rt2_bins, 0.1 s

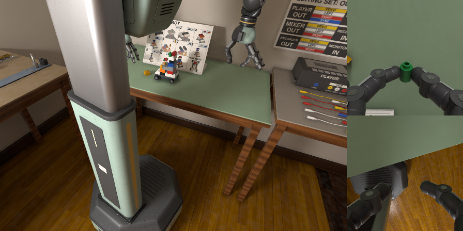R 381 -280 981, 0 0 -100, -1 -100 0, 36, tips 0 -28 145, 23 102 129, 0 26 147, -23 103 129. L 344 361 838, 0 0 -100, -18 98 0, 10, tips 0 15 145, 23 -78 145, 0 -12 147, -23 -77 145. Base. Camera -434 -470 1299, 67 40 -63, 55 -83 7

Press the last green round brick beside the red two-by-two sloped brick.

0 128 128 128 128 128 128 182 128 128 128 128 128 128 128 128 128 128 128 128 128 128 128 128 128 128 255 128 128 128 128 128 128 128 128 128 128 128 128 141 136 129
